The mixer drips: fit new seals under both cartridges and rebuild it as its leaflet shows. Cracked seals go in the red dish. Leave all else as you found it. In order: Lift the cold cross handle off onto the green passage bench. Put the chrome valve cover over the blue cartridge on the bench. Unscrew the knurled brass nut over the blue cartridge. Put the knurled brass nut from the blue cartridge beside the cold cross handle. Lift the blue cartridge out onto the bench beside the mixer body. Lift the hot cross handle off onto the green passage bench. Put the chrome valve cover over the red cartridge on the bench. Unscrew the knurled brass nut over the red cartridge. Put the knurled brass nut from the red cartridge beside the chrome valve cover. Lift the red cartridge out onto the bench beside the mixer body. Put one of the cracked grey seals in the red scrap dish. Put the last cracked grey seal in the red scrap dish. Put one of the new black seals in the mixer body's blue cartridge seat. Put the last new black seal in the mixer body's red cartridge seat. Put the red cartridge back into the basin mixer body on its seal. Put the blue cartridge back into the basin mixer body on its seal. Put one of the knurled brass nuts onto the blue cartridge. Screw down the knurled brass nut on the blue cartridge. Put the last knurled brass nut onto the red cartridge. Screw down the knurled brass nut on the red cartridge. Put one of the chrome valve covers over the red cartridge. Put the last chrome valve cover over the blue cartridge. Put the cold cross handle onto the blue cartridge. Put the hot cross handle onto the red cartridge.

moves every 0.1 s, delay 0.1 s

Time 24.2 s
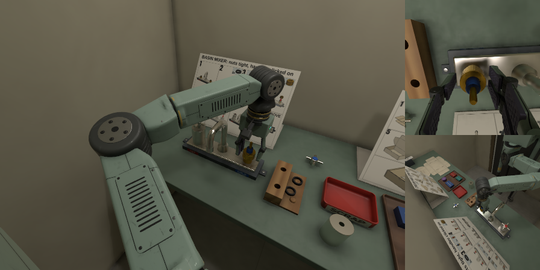C539 R540612363500600500417500556055e463562318 E531540

R500500500500500500470
hold
hold
hold
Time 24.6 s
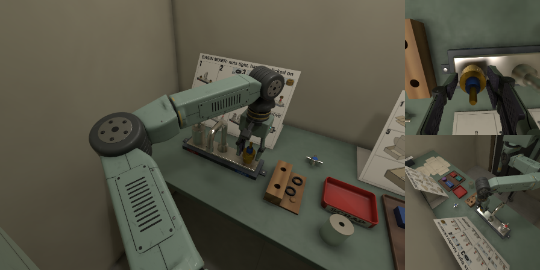C539 R541612363500600500417500556046e463562318 E531540

hold
hold
hold
hold
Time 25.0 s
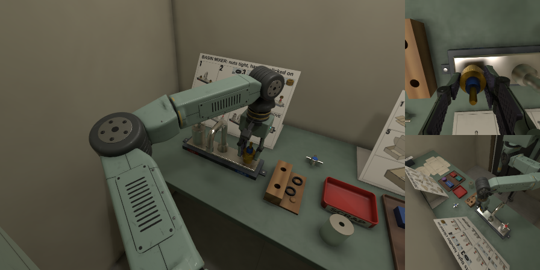C539 R541612363500600500417500556039e463562318 E531540

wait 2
R500500500500478500500
R500500500500456500500
R500500500500445500500
R500500500500444500500
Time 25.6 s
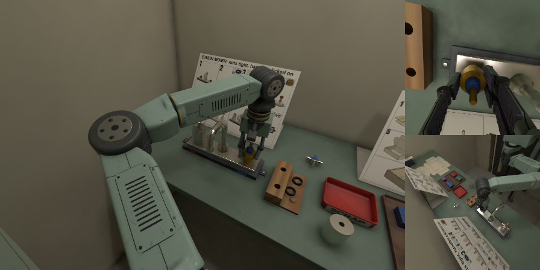C539 R541612363500600500404500529039e463560318 E531540

R500500500500443500500
R500500500500443500500
R500500499500445500500
R500500499500444500500e501484495
